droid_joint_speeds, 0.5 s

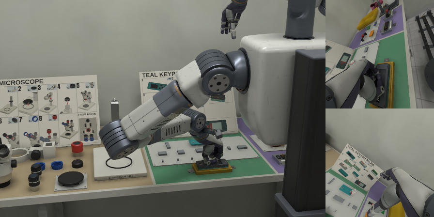R joints 115 15 -84 92 -101 93 -104, 541 29 1252, 0 0 -100, 100 0 0, 96, tips 15 -12 123, 21 106 124, 4 106 125, -13 107 122, -28 104 102. L joints 18 52 -55 123 42 -53 3, 370 128 798, -2 4 -100, -55 83 4, 0, tips 17 -38 106, 20 -50 107, 6 -44 74, -10 -41 66, -21 -39 59. Torso joints 731. Base. Camera -1024 553 1530, 93 -16 -33, -17 -99 -1

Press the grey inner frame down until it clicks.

[0.00, -0.01, 0.00, -0.03, 0.00, 0.00, -0.02, 0.00, 0.000, 0.000, 0.000, 0.000, 0.000, 0.000, 0.000, 0.000, 0.000, 0.000, 0.000, 0.000, 0.000, 0.000, 0.000, -0.10, -0.03, 0.03, -0.05, -0.15, 0.04, 0.16, 1.00, 0.004, -0.019, -0.017, 0.005, 0.025, -0.016, 0.000, 0.000, -0.005, 0.000, 0.000, -0.005, -0.001, 0.000, -0.003, -0.002, 0.000, 0.000, 0.000]
